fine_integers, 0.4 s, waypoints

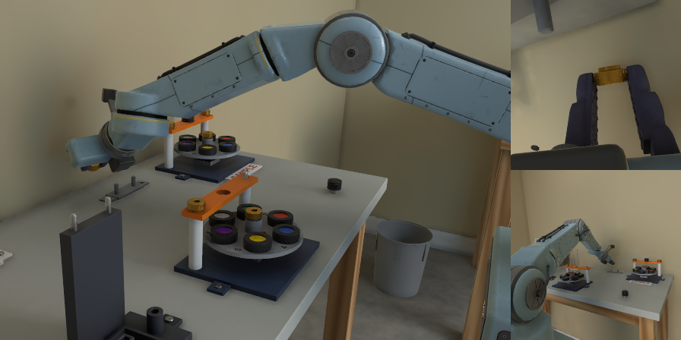R 853 164 61, 73 -30 -62, 37 93 -1, 22. Base. Camera 224 867 367, 39 -86 -32, -90 -43 5
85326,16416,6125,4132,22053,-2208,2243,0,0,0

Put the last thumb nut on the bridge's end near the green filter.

71023,16763,12008,6201,21673,-3229,1289,-16,-3,0
